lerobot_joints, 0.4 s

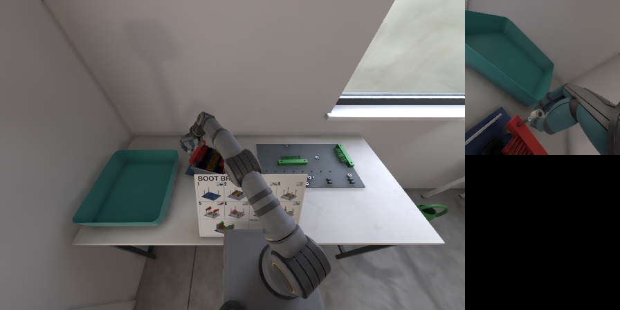R joints -33 63 -11 43 48 57 -70, 552 381 156, 0 2 -100, 17 98 2, 12, tips 13 27 105, 20 52 106, 6 52 105. Torso joints 581. Base. Head 0 50. Camera 17 160 749, 64 0 -77, 0 -100 0
{"j1.pos": -33.2, "j2.pos": 63.1, "j3.pos": -10.9, "j4.pos": 42.8, "j5.pos": 47.6, "j6.pos": 56.7, "j7.pos": -70.4, "grip.pos": 15, "thumb_x.pos": 12.9, "thumb_y.pos": 26.7, "thumb_z.pos": 104.8, "index_x.pos": 19.8, "index_y.pos": 51.6, "index_z.pos": 105.9, "middle_x.pos": 5.7, "middle_y.pos": 51.7, "middle_z.pos": 105.4, "t1.pos": 581.3, "forward.pos": 0.0, "left.pos": 0.0, "turn_left.pos": 0.0, "pan.pos": 0.0, "tilt.pos": 49.9}

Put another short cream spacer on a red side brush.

{"j1.pos": -33.1, "j2.pos": 63.8, "j3.pos": -10.5, "j4.pos": 43.3, "j5.pos": 47.8, "j6.pos": 55.6, "j7.pos": -71.2, "grip.pos": 0, "thumb_x.pos": 13.7, "thumb_y.pos": 36.4, "thumb_z.pos": 101.9, "index_x.pos": 19.5, "index_y.pos": 45.7, "index_z.pos": 104.6, "middle_x.pos": 5.6, "middle_y.pos": 48.2, "middle_z.pos": 104.1, "t1.pos": 581.3, "forward.pos": 0.0, "left.pos": -0.1, "turn_left.pos": 0.0, "pan.pos": -0.1, "tilt.pos": 49.9}
